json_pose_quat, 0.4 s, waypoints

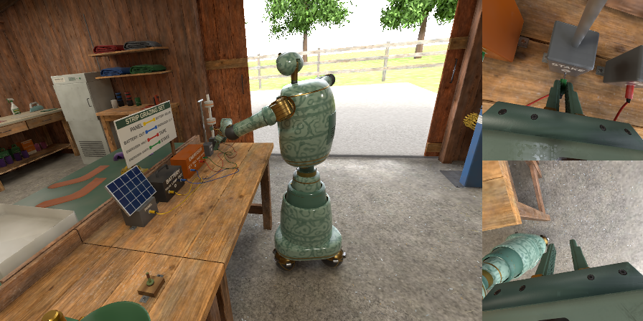R 313 -458 167, 22 7 -97, 30 -95 0, 28. L 644 85 56, 49 13 -86, 25 -97 0, 11. Base. Camera -397 1435 669, 48 -78 -40, -87 -49 -9
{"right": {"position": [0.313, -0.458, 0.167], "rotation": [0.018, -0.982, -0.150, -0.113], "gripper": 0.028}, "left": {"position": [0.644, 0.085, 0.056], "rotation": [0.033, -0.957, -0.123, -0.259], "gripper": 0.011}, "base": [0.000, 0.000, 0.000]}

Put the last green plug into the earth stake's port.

{"left": {"position": [0.652, 0.087, 0.055], "rotation": [0.033, -0.958, -0.123, -0.258], "gripper": 0.000}}
